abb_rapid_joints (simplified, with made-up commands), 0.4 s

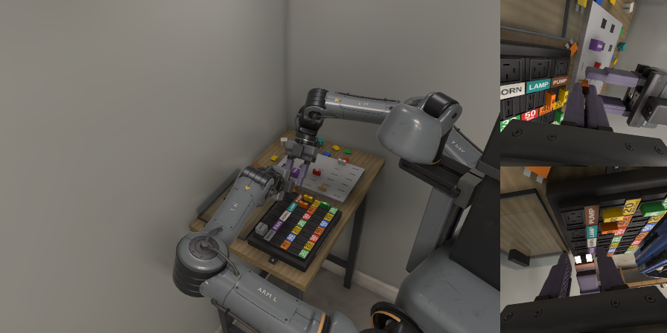R joints 106 20 -112 57 -69 60 24, 595 -94 121, -24 60 -76, -93 -37 0, 39. L joints 106 27 -107 95 -28 9 10, 584 -67 132, 28 -71 -64, 24 -60 77, 8. Torso joints 381. Base. Camera -74 531 948, 63 -44 -64, -61 -79 -7
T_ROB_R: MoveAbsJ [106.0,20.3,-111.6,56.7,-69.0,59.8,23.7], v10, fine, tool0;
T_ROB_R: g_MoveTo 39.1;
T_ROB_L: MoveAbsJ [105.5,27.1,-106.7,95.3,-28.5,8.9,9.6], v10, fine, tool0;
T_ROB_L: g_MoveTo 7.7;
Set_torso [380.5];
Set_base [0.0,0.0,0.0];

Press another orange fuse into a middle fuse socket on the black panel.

T_ROB_R: MoveAbsJ [107.1,20.0,-113.0,55.6,-69.7,61.2,23.1], v20, fine, tool0;
T_ROB_L: MoveAbsJ [106.5,28.2,-106.5,96.6,-29.5,9.3,10.0], v20, fine, tool0;
T_ROB_L: g_MoveTo 0.0;
Set_base [0.0,-0.1,0.0];
